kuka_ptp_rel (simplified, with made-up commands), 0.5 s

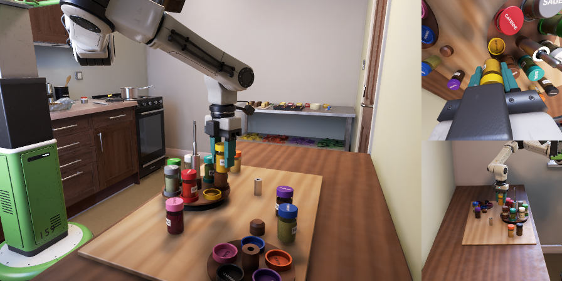R joints 49 100 -114 107 -87 64 -10, 749 5 147, 1 1 -100, -90 43 -1, 41. Torso joints 481. Base. Camera 1017 -684 386, -39 89 -24, 92 40 -1

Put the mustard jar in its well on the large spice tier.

PTP_REL {A1 1.39, A2 -2.53, A3 -3.77, A4 2.38, A5 -5.20, A6 -2.88, A7 2.57}
GRIP(31.4)
